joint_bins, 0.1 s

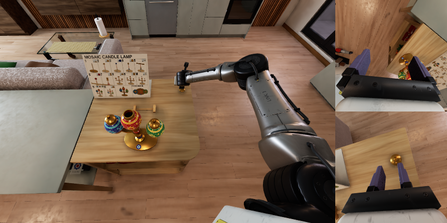R joints 86 53 -122 73 49 -49 -84, 627 -542 128, 43 -46 -77, -72 -69 1, 33. L joints 116 64 -96 119 108 -99 124, 420 310 445, 0 0 -100, 93 -36 0, 94. Torso joints 398. Base. Camera 212 -46 753, 40 -36 -84, -66 -75 0

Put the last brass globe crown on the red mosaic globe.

125 124 123 114 125 141 128 89 128 128 128 128 128 128 128 255 128 128 128 128
